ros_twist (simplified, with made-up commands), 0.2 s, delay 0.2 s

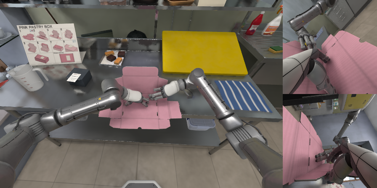R 614 -77 917, 35 72 -60, -70 62 34, 40, tips 15 27 133, 26 84 135, 6 84 135, -11 43 72. L 577 31 864, 27 -2 -96, -6 100 -4, 104, tips 9 11 133, 25 -113 135, 7 -113 135, -11 -43 71. Base. Head 0 49. Camera 131 0 1476, 66 0 -75, 0 -100 0

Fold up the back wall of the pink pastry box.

right_twist: {linear: {x: -0.033, y: 0.005, z: 0.000}, angular: {x: 0.03, y: -0.36, z: 0.02}}
right_gripper: {position: 0.029}
right_thumb: {thumb_x: -0.001, thumb_y: -0.016, thumb_z: 0.002}
right_index: {index_x: 0.000, index_y: 0.000, index_z: 0.000}
right_middle: {middle_x: 0.000, middle_y: 0.000, middle_z: 0.000}
right_ring: {ring_x: 0.000, ring_y: 0.000, ring_z: 0.000}
left_twist: {linear: {x: 0.000, y: 0.000, z: 0.000}, angular: {x: 0.00, y: 0.00, z: 0.00}}
left_gripper: {position: 0.092}
left_thumb: {thumb_x: 0.000, thumb_y: 0.000, thumb_z: 0.000}
left_index: {index_x: 0.000, index_y: 0.000, index_z: 0.000}
left_middle: {middle_x: 0.000, middle_y: 0.000, middle_z: 0.000}
left_ring: {ring_x: 0.000, ring_y: 0.000, ring_z: 0.000}
cmd_vel: {linear: {x: 0.000, y: 0.000}, angular: {z: 0.00}}
head: {pan: 0.00, tilt: 0.00}
